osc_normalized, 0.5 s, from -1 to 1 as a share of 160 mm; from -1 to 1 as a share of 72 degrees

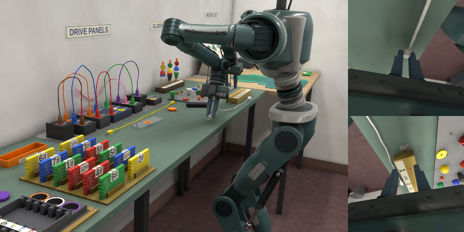R 278 -240 897, -1 -33 -94, 100 -4 1, 34. L 244 131 842, -1 40 -92, -100 -1 1, 13. Base. Camera -287 1636 1282, 40 -87 -28, -90 -43 4

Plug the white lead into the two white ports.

[-0.118, 0.208, -0.107, -0.113, 0.008, 0.001, 0.38, 0.063, 0.339, 0.067, -0.163, -0.004, -0.002, 1.00, 0.000, 0.000, 0.000]
